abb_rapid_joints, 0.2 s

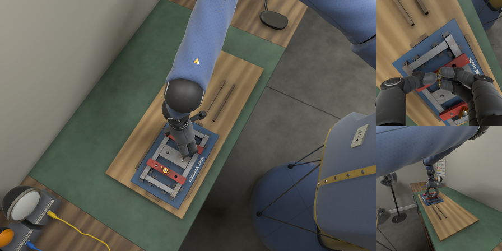R joints 114 17 -109 115 -71 15 55, 633 41 53, 0 -1 -100, -67 74 -1, 4, tips 0 -16 159, 15 10 160, -15 11 160. Torso joints 544. Base. Camera 470 322 992, 16 -33 -93, -95 -32 -5
MoveAbsJ [113.9,16.8,-108.7,115.2,-70.6,15.4,55.3], vmax, fine, tool0;
g_MoveTo 4.0;
Set_thumb [0.0,-16.2,158.7];
Set_index [15.2,9.9,160.3];
Set_middle [-15.2,10.8,160.0];
Set_torso [544.1];
Set_base [0.0,0.0,0.0];

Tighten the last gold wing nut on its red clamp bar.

MoveAbsJ [113.5,17.0,-108.3,115.2,-70.6,15.4,71.0], vmax, fine, tool0;
g_MoveTo 0.0;
Set_thumb [0.0,-1.9,150.7];
Set_index [15.2,-0.6,153.9];
Set_middle [-15.2,0.3,154.2];
Set_base [-0.1,0.0,0.0];
